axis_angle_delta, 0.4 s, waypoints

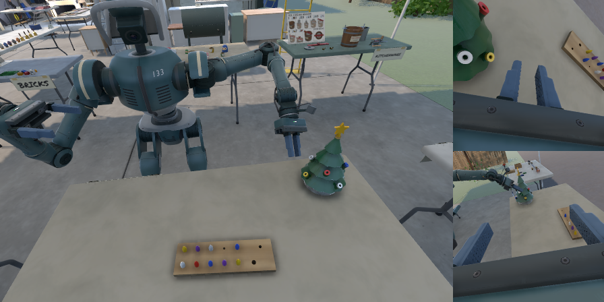R 401 -155 370, 12 98 -14, 99 -12 3, 110. L 404 515 162, 74 -1 -67, 28 -91 32, 22. Base. Camera 922 237 659, -75 6 -66, 11 99 -4

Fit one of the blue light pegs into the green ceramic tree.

right position: 0.0 0.0 0.0
left position: 9.0 -11.1 -4.3; rotation: 0.70 0.06 -0.71 11.6
